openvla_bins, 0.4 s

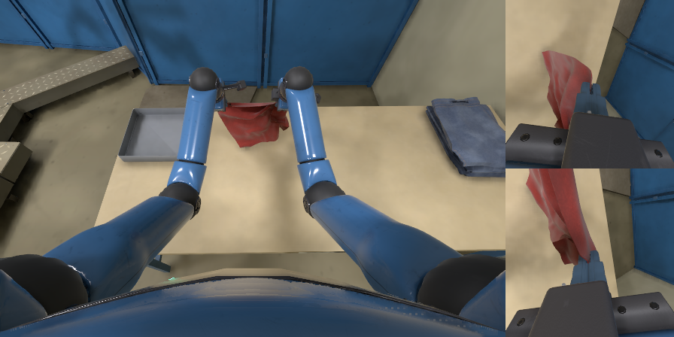R 98 -237 838, -10 -3 99, 2 -100 -3, 4. L -107 -235 837, 9 -3 100, -3 -100 -3, 3. Base. Head 0 60. Camera 1685, 0 -50 -87

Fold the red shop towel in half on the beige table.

129 165 144 132 127 128 14 129 166 143 132 129 128 11 128 128 128 128 128
